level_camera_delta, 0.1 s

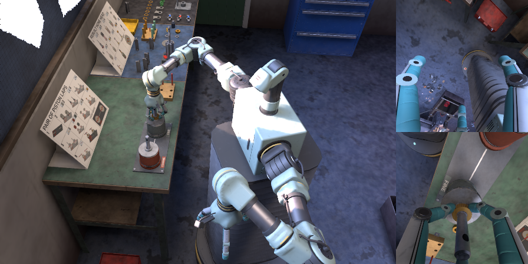R -190 1271 1281, -1 100 -1, -99 -1 12, 30, tips 0 -23 146, 20 11 146, -20 13 146. L 98 1005 525, 0 100 0, -87 0 49, 142, tips 0 82 147, 71 -41 147, -71 -41 147. Base. Camera 1390, 1 73 68, 100 -2 0

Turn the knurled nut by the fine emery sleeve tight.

R500499500499519500485t500522489i471486482m526481483 L500500500 B500500500
